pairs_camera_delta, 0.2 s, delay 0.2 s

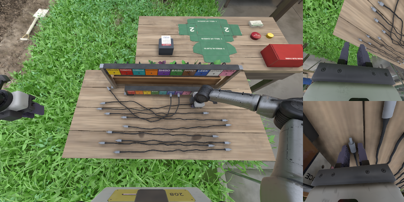R 298 21 767, 0 36 93, 1 93 -36, 25. L -450 40 420, 0 36 93, 94 -32 12, 25. Base. Head 0 69. Camera 739, 0 -36 -93

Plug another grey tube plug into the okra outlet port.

R: position x=+0 y=+0 z=+1 rotation rx=+0.1 ry=+0.0 rz=+0.0 grip=-25 | L: position x=+0 y=+0 z=+0 | base forward=+0 left=+0 turn_left=+0.0 | head pan=-0.1 tilt=-0.1
